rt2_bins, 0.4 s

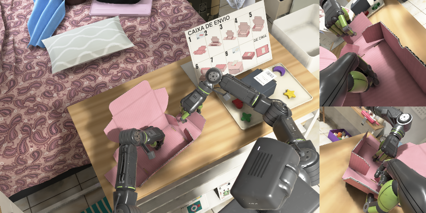R 529 -167 55, 0 20 -98, 0 98 20, 25, tips 16 20 106, 16 75 108, 6 44 74, -10 40 66, -21 39 60. L 534 8 11, 1 -5 -100, -4 100 -5, 0, tips 13 -57 117, 20 -37 119, 5 -39 119, -10 -43 56, -22 -42 51. Base. Camera -99 410 1347, 48 -33 -81, -62 -78 -5

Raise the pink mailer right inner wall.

0 127 149 154 156 127 128 187 128 126 128 128 128 128 128 128 128 128 128 128 128 128 128 128 128 128 128 128 128 255 128 128 128 128 128 128 128 128 128 128 128 128 128 128 128 128 128 128
